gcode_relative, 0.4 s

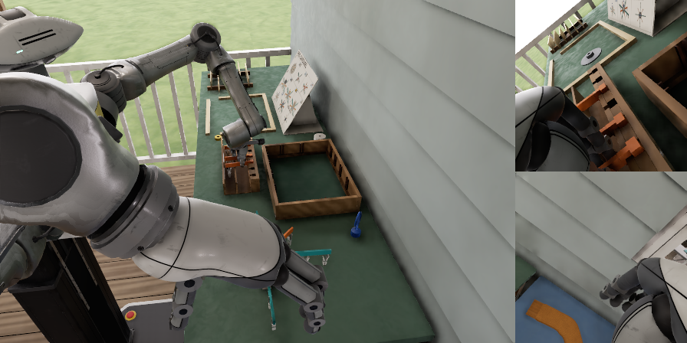R 443 -531 547, 0 0 -100, 100 0 0, 104, tips 9 -10 133, 25 112 135, 7 113 135, -11 113 131. L 470 397 72, 0 7 -100, 1 -100 -7, 4, tips 17 -39 134, 26 -59 136, 7 -58 136, -11 -43 71. Base. Camera 451 -730 852, 6 80 -59, 99 -10 -4

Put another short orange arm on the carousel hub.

T2 G91 G1 X-0.1 Y-0.3 Z7.2 A0.0 B0.0 C0.0 S0.0
T2 M100 (thumb) 1.6 -10.9 -3.6
T2 M100 (index) -1.6 4.7 -2.6
T2 M100 (middle) -0.9 4.0 -2.7
T2 M100 (ring) 0.0 -0.2 -4.6
